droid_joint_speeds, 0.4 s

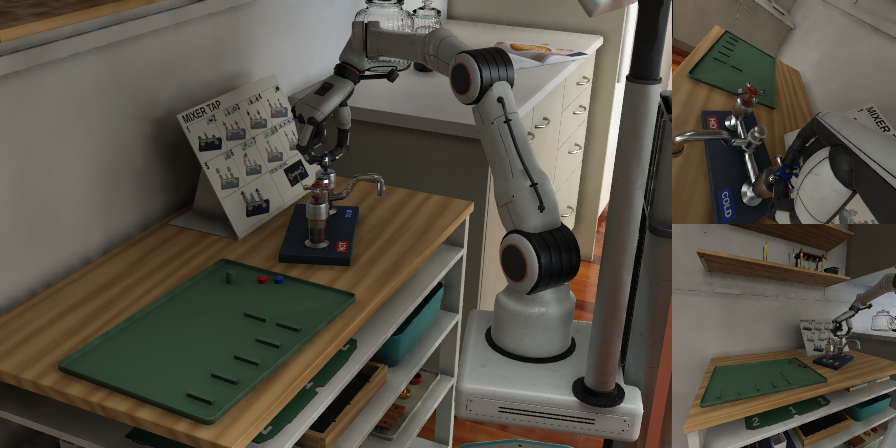R joints 48 29 69 2 107 -134, 546 -340 143, -1 0 -100, 65 76 0, 9, tips 25 44 154, 25 84 157, 9 64 90, -15 61 79, -31 59 72. Torso joints 296. Base. Camera 106 1601 857, 19 -90 -40, -98 -21 1

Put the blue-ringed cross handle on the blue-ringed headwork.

[0.00, 0.00, 0.01, 0.01, -0.02, 0.00, 0.92, -0.002, -0.017, 0.005, -0.002, 0.016, 0.005, 0.000, 0.000, 0.000, 0.000, 0.000, 0.000, 0.000, 0.000, 0.000, 0.000, 0.000, 0.000, 0.000]
